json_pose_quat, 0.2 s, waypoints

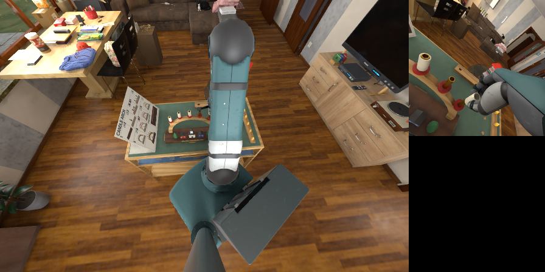R 417 -268 1017, 0 0 -100, 78 -63 0, 12, tips 15 35 124, 24 61 125, 6 61 125. Base. Camera -9 131 1709, 38 -31 -87, -63 -77 0
{"arm": {"position": [0.417, -0.268, 1.017], "rotation": [0.001, 0.902, 0.432, 0.000], "gripper": 0.012, "thumb": [0.015, 0.035, 0.124], "index": [0.024, 0.061, 0.125], "middle": [0.006, 0.061, 0.125]}, "base": [0.000, 0.000, 0.000]}

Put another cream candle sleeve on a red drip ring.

{"arm": {"rotation": [0.002, 0.903, 0.430, 0.003], "gripper": 0.000, "thumb": [0.016, 0.045, 0.121], "index": [0.023, 0.056, 0.123], "middle": [0.006, 0.057, 0.123]}, "base": [0.000, 0.000, -0.001]}
